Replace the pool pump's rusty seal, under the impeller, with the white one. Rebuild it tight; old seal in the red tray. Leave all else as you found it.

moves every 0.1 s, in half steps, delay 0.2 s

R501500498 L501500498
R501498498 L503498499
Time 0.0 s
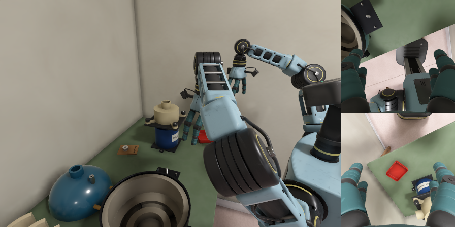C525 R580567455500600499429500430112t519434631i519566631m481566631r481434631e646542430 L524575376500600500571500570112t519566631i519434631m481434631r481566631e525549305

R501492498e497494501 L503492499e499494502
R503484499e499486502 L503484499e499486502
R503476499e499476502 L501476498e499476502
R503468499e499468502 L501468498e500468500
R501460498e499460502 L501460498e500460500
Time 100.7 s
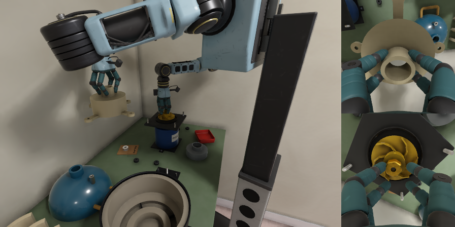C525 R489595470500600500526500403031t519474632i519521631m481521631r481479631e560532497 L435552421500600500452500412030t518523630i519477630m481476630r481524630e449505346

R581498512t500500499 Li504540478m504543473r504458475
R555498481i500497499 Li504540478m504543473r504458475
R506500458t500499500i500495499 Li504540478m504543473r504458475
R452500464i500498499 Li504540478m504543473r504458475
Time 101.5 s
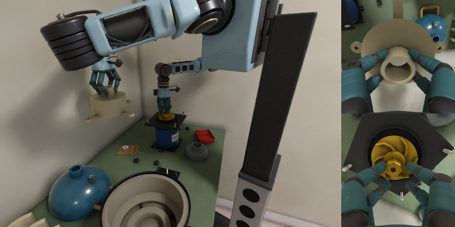C525 R489595470500600500526500403031t519474632i519521631m481521631r481479631e560533497 L435552421500600500452500412030t518523630i519477630m481476630r481524630e449505346

R582498510 Li504540478m504543473r504458475
R555498481i500497500 Li504540478m504543473r504458474
R504498457i500495499 Li504540478m504543473r504458474
R451498466i500498500 Li504540478m504543473r504458474
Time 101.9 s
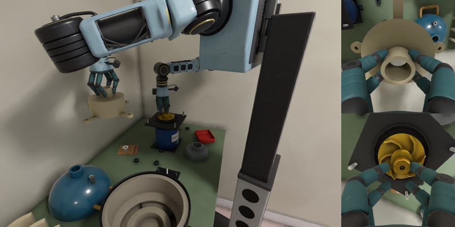C525 R491595473500600500526500403031t519479631i519526632m481521631r481479631e564532499 L434552420500600500452500412030t518523630i519477630m481476630r481524630e449505346

R425500487 Li504540478m504543473r504458474
R453498517 Li504540478m504543473r504458474
R501498539t499505499 Li504540478m504543473r504458474
R554496535 Li504540478m504543473r504458474
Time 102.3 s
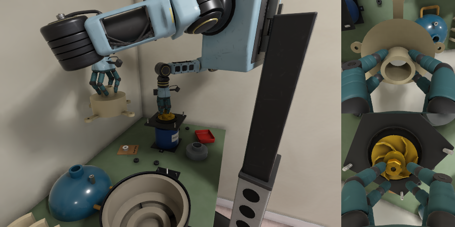C525 R489595470500600500526500403031t519474632i519522631m481521631r481479631e560533496 L435552421500600500452500412030t518523630i519477630m481476630r481524630e449505346

R581498512 Li504540478m504543473r504458474
R555500481t501500500 Li504540478m504543473r504458474
R504500457t500499500i500495499 Li505540478m504543473r504458474
R452498464 Li505540478m504543473r504458474
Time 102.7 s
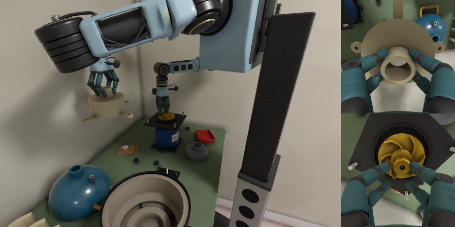C525 R491594473500600500526500403031t518479631i519526632m481521631r481479631e564532499 L434552420500600500452500412030t518523630i519477630m481476630r481524630e449505346

R425498487i500499500 Li505540478m504543473r504458474
R453498517t500503499 Li505540478m504543473r504458474
R503498540t500506499 Li505540478m504543473r504458474
R554498535t500502500 Li505540478m504543473r504458474
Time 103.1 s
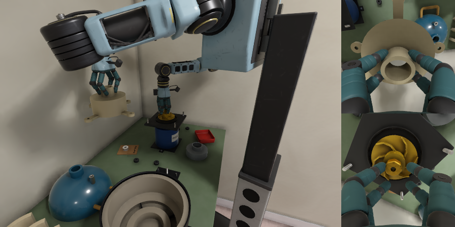C525 R489595470500600500526500403031t519474632i519521631m481521631r481479631e560533496 L435552421500600500452500412030t518523630i519477630m481476630r481524630e449505346

R581498512 Li505540478m504543473r504458474
R555500481 Li505540478m504543473r504458474
R504500457i500495499 Li505540478m504543473r504458474
R450498463i500498499 Li505540478m504543473r504458474
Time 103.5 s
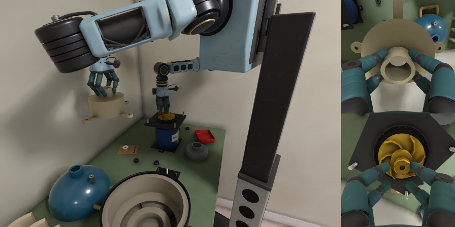C525 R491594473500600500526500403031t519479631i519526632m481521631r481479631e564532499 L434552420500600500452500412030t518523630i519477630m481476630r481524630e449505346

R425498487 Li505540478m504543473r504458474
R453498517 Li505540478m504543473r504458474
R503498540t499505499 Li505540478m504543473r504458474
R555496533 Li505540478m504543473r504458474
